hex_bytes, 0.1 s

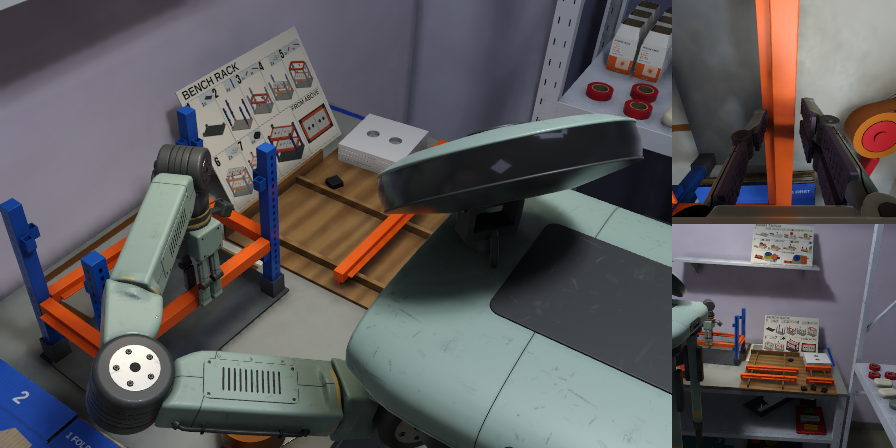R -215 884 916, 0 100 0, 79 0 -61, 36. Base. Camera 1043, 1 63 78, 100 -2 0

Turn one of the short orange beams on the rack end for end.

8018017F1800800800B2E800800800
